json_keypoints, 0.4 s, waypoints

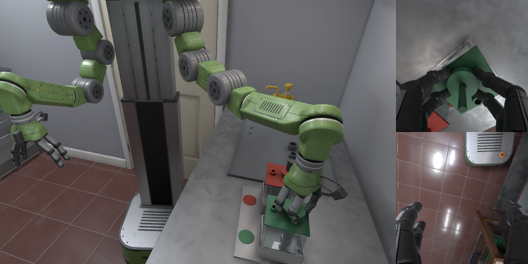R 373 -266 972, 0 0 -100, 0 100 0, 126, tips 18 -74 147, 18 74 147, -18 74 147, -18 -74 147. L 543 522 961, 0 0 -100, 60 -80 0, 36, tips 21 26 145, 18 -26 146, -18 -25 146, -18 27 146. Base. Camera 974 294 1454, -85 -5 -52, -5 100 -1
{"right": {"points": [373.4, -265.8, 1092.0, 373.2, -338.9, 972.0, 373.2, -192.8, 972.0], "thumb": [18.4, -73.8, 146.7], "index": [18.4, 73.7, 146.7], "middle": [-18.4, 73.7, 146.7], "ring": [-18.4, -73.7, 146.7]}, "left": {"points": [543.6, 522.4, 1080.6, 559.9, 499.5, 960.6, 526.1, 544.3, 960.5], "thumb": [20.7, 26.3, 145.5], "index": [18.4, -25.8, 145.6], "middle": [-18.4, -25.0, 145.6], "ring": [-18.4, 27.1, 146.1]}, "base": [0.0, 0.0, 0.000]}

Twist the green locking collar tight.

{"right": {"points": [373.3, -265.9, 1092.1, 373.2, -339.0, 972.0, 373.3, -192.9, 972.1]}, "left": {"points": [543.6, 522.5, 1079.1, 564.2, 493.3, 959.0, 521.2, 550.8, 959.1], "thumb": [18.7, 34.7, 146.6], "index": [18.4, -33.3, 146.6], "middle": [-18.4, -32.6, 146.7], "ring": [-18.4, 34.5, 146.9]}, "base": [-0.8, 0.0, 0.000]}
